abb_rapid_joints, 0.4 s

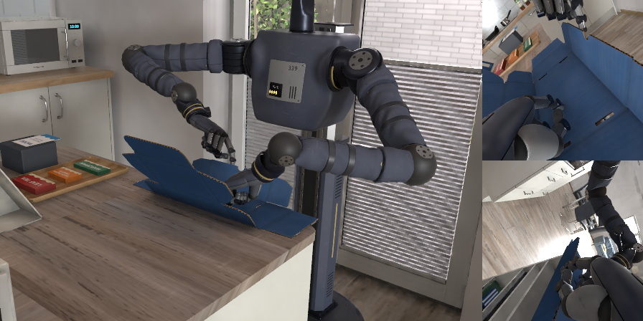R joints 85 57 -105 135 71 -27 -27, 372 -53 929, 39 24 -89, -23 96 16, 0, tips 33 78 94, 26 105 123, 5 40 64, -10 37 58, -22 38 55. L joints 44 46 -48 102 91 -72 -47, 473 142 876, 0 -6 -100, -4 100 -6, 0, tips 33 -78 95, 29 -110 121, 5 -40 64, -10 -38 58, -22 -38 54. Torso joints 677. Base. Camera 1328 833 1379, -73 -60 -32, -64 77 2
T_ROB_R: MoveAbsJ [85.3,57.4,-104.7,135.4,70.5,-27.0,-27.3], vmax, fine, tool0;
T_ROB_R: g_MoveTo 0.0;
T_ROB_R: Set_thumb [32.8,77.8,94.1];
T_ROB_R: Set_index [26.5,105.0,122.7];
T_ROB_R: Set_middle [5.3,39.9,63.8];
T_ROB_R: Set_ring [-9.8,37.3,58.5];
T_ROB_R: Set_little [-21.7,38.0,54.7];
T_ROB_L: MoveAbsJ [43.9,45.8,-47.7,102.4,90.5,-72.3,-47.3], vmax, fine, tool0;
T_ROB_L: g_MoveTo 0.0;
T_ROB_L: Set_thumb [32.6,-78.2,94.6];
T_ROB_L: Set_index [29.1,-110.3,121.5];
T_ROB_L: Set_middle [5.3,-39.7,63.7];
T_ROB_L: Set_ring [-10.1,-37.8,58.5];
T_ROB_L: Set_little [-21.7,-37.7,54.1];
Set_torso [677.2];
Set_base [0.0,0.0,0.0];

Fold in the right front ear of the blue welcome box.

T_ROB_R: MoveAbsJ [85.7,67.7,-106.6,129.4,107.9,-31.2,-73.6], vmax, fine, tool0;
T_ROB_R: Set_index [28.5,110.0,121.7];
T_ROB_R: Set_middle [5.4,39.9,64.5];
T_ROB_R: Set_ring [-9.8,37.2,58.3];
T_ROB_R: Set_little [-21.5,38.0,54.9];
T_ROB_L: MoveAbsJ [44.4,45.2,-49.7,102.1,87.1,-73.2,-45.8], vmax, fine, tool0;
T_ROB_L: Set_thumb [33.2,-77.6,95.3];
T_ROB_L: Set_index [26.2,-93.7,126.2];
T_ROB_L: Set_middle [5.3,-39.8,63.6];
T_ROB_L: Set_ring [-10.2,-37.8,58.4];
T_ROB_L: Set_little [-22.1,-38.0,54.5];
Set_torso [676.4];
